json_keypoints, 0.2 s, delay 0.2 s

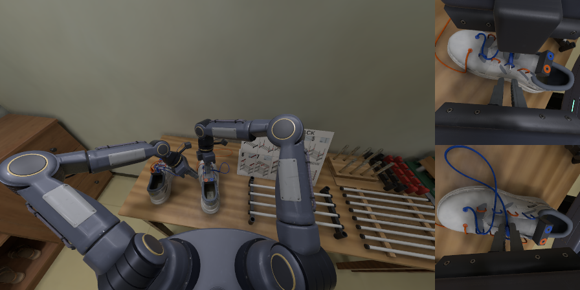R 431 50 917, -33 -1 -95, -88 -36 31, 8. L 407 108 912, -5 -55 -83, -88 -37 30, 13. Base. Head 0 49. Camera 52 1 1539, 66 0 -75, 0 -100 0
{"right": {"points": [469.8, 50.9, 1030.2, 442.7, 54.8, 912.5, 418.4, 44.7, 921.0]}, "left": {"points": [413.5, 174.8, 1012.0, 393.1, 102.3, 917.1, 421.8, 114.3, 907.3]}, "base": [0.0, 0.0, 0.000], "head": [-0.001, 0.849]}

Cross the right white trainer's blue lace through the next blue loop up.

{"right": {"points": [469.3, 48.6, 1028.2, 436.7, 58.1, 912.6, 419.1, 50.8, 918.7]}, "left": {"points": [411.4, 163.8, 1003.8, 394.0, 86.6, 912.2, 422.7, 98.6, 902.4]}, "base": [-0.1, 0.0, 0.000], "head": [0.001, 0.849]}
